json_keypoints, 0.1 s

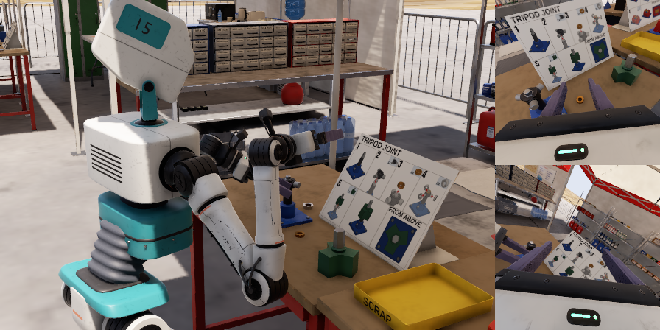R 338 -363 342, 94 30 -13, 33 -87 36, 128. L 396 -208 149, 63 -60 -49, -68 -73 1, 54. Base. Camera -730 -1340 743, 62 72 -31, 76 -65 0
{"right": {"points": [224.4, -399.2, 357.3, 313.3, -298.0, 315.9, 362.1, -427.4, 368.5]}, "left": {"points": [319.8, -135.7, 207.3, 370.5, -234.8, 149.2, 421.0, -180.9, 148.4]}, "base": [0.0, 0.0, 0.000]}

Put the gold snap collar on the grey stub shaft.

{"right": {"points": [224.6, -399.1, 357.5, 313.5, -297.7, 316.1, 362.3, -427.1, 368.8]}, "left": {"points": [332.3, -139.8, 161.7, 375.3, -240.3, 99.9, 429.1, -189.6, 99.2]}}
